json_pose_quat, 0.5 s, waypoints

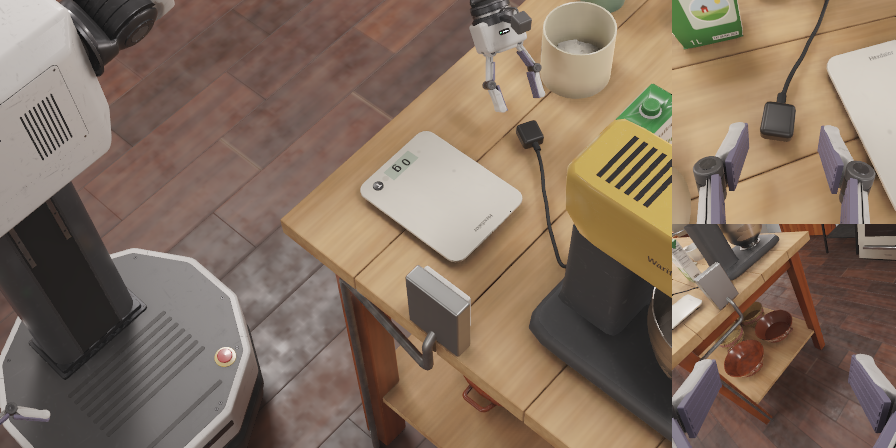R 540 -274 1100, 62 70 -36, 63 -72 -30, 96. L 556 636 970, 65 -29 -70, -36 -93 5, 56. Camera 1267 -297 2390, -45 33 -83, 71 70 -11
{"right": {"position": [0.540, -0.274, 1.100], "rotation": [0.312, -0.798, -0.211, -0.471], "gripper": 0.096}, "left": {"position": [0.556, 0.636, 0.970], "rotation": [0.095, 0.908, -0.162, 0.375], "gripper": 0.056}}

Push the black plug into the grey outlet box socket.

{"right": {"position": [0.541, -0.274, 1.100]}, "left": {"position": [0.585, 0.627, 0.922], "rotation": [0.094, 0.895, -0.181, 0.396]}}
